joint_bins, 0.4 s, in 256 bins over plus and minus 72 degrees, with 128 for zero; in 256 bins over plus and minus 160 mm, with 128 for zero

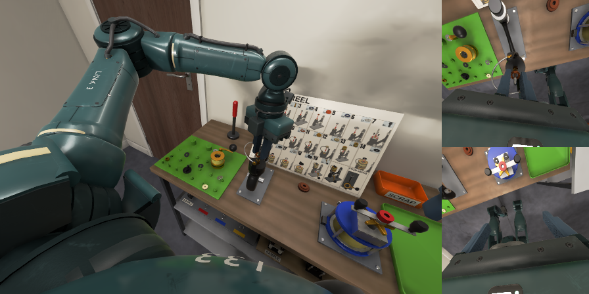R joints 131 45 -94 119 -52 98 -105, 317 -154 317, 0 0 -100, 0 -100 0, 110. L joints 119 40 -109 109 111 -83 42, 417 155 197, 0 0 -100, -38 -93 0, 20. Torso joints 333. Base. Head 37 40. Camera 97 51 482, 61 46 -64, 60 -80 0

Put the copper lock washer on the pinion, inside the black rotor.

128 128 128 128 128 128 128 255 125 128 127 129 125 130 129 36 128 128 128 128 128 128
